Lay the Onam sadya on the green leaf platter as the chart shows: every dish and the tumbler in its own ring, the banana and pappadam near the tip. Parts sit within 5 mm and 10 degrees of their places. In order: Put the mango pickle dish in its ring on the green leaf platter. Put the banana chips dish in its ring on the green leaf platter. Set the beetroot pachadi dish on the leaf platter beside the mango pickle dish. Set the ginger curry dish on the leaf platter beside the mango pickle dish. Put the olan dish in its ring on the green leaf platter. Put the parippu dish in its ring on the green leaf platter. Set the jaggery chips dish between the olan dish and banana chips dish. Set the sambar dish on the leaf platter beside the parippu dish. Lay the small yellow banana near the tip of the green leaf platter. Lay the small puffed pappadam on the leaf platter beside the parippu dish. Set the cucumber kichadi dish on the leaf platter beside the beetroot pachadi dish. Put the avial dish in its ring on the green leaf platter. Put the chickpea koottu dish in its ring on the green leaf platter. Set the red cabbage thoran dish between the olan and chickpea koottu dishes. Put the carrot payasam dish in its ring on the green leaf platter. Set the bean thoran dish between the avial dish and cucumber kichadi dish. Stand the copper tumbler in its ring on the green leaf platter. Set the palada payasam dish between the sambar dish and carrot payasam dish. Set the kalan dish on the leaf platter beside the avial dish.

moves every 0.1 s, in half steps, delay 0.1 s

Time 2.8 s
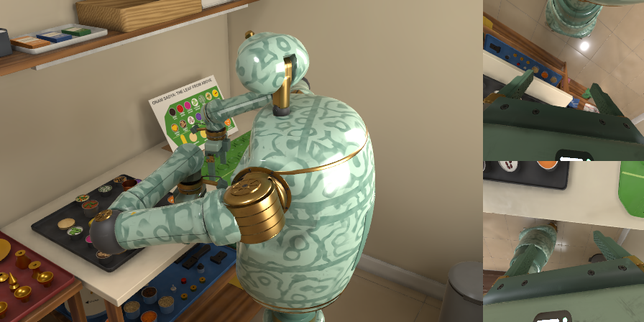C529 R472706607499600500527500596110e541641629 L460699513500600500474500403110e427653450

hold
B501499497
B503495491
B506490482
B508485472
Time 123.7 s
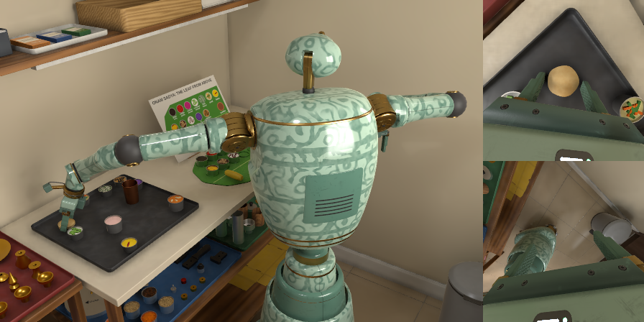C529 R624732683500600500597500525110e678662637 L335748595464593499497500600070e411664566

hold
L500498500500500500497
hold
L501498499500500500497
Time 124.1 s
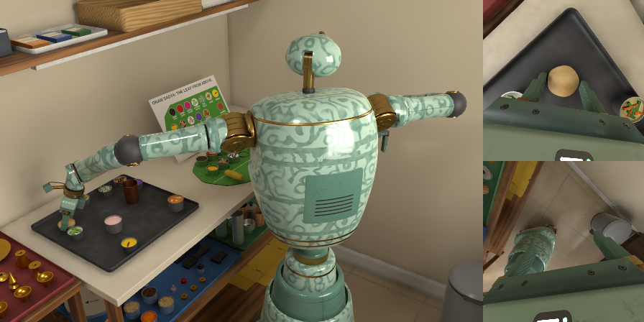C529 R624732683500600500597500525110e678662637 L335748595464593499497500600064e411664566

hold
L499500499500500500497
hold
L500500500500500500497
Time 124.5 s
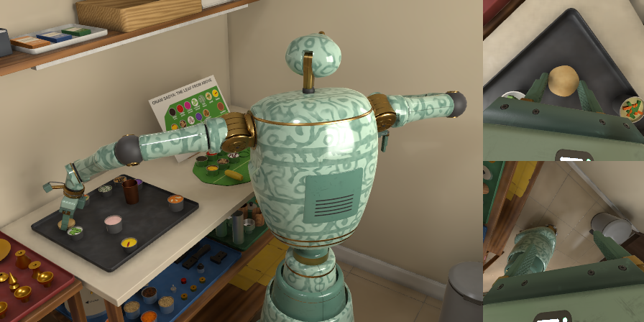C529 R624732683500600500597500525110e678662637 L335748595464593499497500600058e411664566

hold
hold
L500498500501500501497
hold
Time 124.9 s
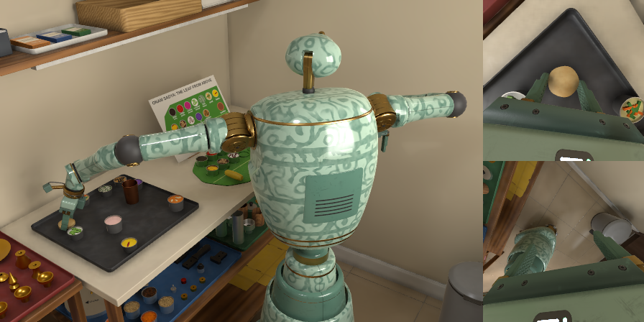C529 R624732683500600500597500525110e678662637 L335748595464593499497500600056e411663566

hold
hold
L501486499499500499500
L501470499
L500448500
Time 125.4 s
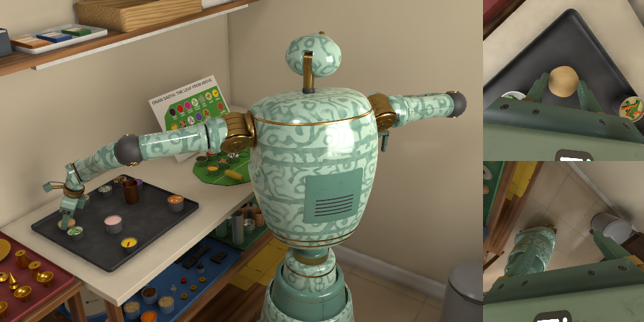C529 R624732683500600500597500525110e678662637 L335745595464593499497500600056e411662565

L500430500500498500500
L507420504
L517422511500496500500
L533438520500494500500
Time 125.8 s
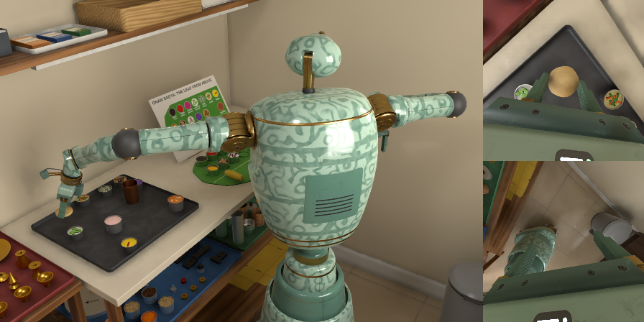C529 R624732683500600500597500525110e678662637 L336731595464593498496500600056e413652559

L549460529500490500500
L569478540500486500500
L587492548500484500500
L594500552500482500500e503496494
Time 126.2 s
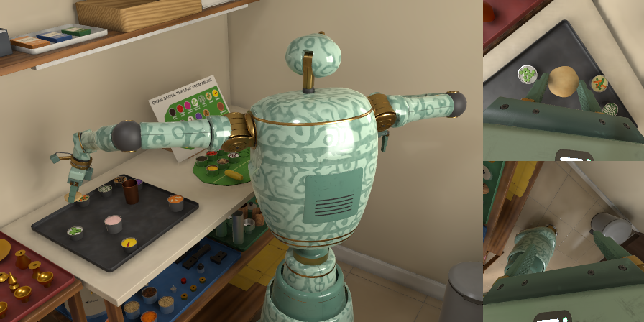C529 R624732683500600500597500525110e678662637 L349723603463593495487500599056e414645556

L595502553500482497500
L597502554500482497500
L597502554499482499500
L597500554501482499500
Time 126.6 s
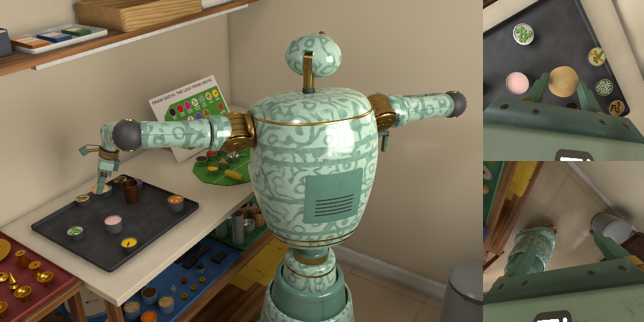C529 R624732683500600500597500525110e678662637 L370723614465593490474500597056e413648557

L597502554501482499500
L595502553499482499500
L597502554499482499500
L595502556501482499500
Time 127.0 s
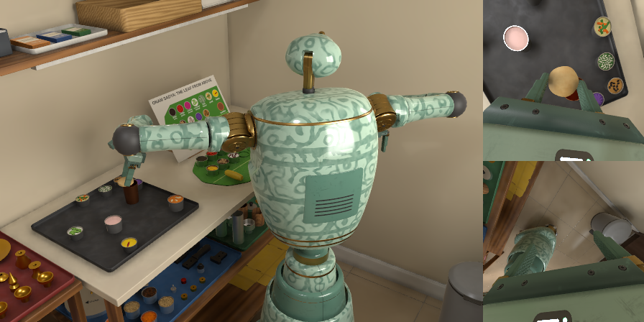C529 R624732683500600500597500525110e678662637 L390723626466593486461500592056e411658565

L598502556501480499500
L598500556499482499500
L594500555499482499500
L595500556500482500500
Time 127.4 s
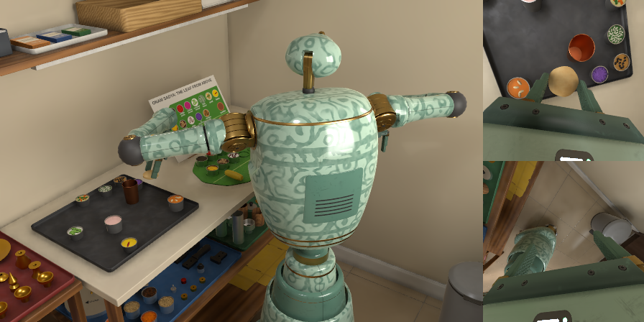C529 R624732683500600500597500525110e678662637 L412723638469593481449500586056e412673581

L595500553500482500500
L597500554500482500500e516496597
L595500553500482500500e519476597
L595498553500482500500e525470597
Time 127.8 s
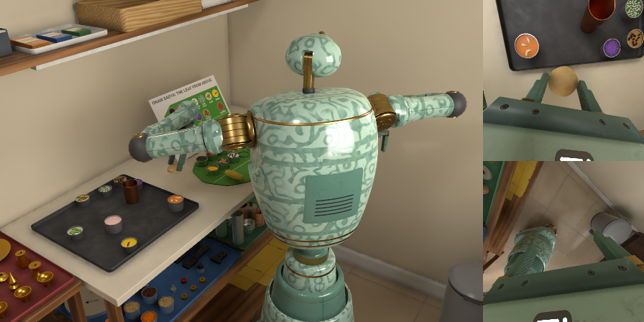C529 R624732683500600500597500525110e678662637 L433723651472593477437500578056e415673602

L594498552501482499500
L594498552501482499500
L595500550501482499500
L595500550501482499500
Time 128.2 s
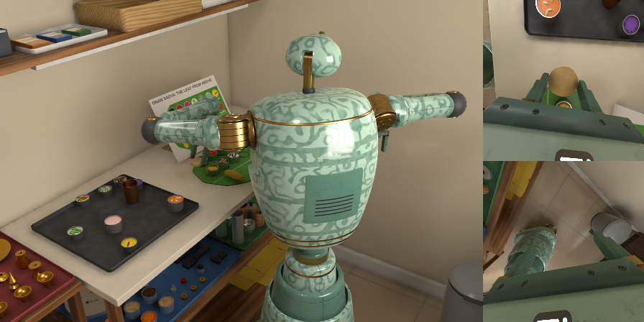C529 R624732683500600500597500525110e678662637 L454723662475593474427500568056e425669623

L594500552501482499500
L595500553501482499500e571502574
L595500553501484499500e576504568
L592500550501484499500e576502559
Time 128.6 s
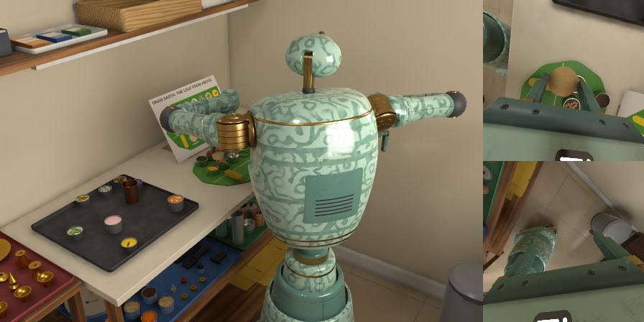C529 R624732684500600500597500525110e678662637 L474723674479593470418500558056e440668639

L584502545501484499500
L566514537501488499500
L551526528501492499500
L532540516501494499500
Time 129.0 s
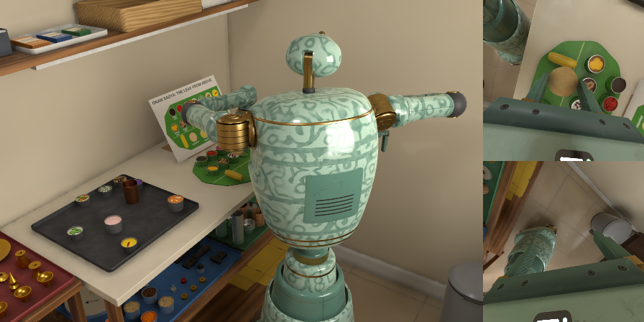C529 R624732684500600500597500525110e678662637 L491725684482593468413500549056e455669648

L517548508
L506544503
L500530500
L499514499501500499500
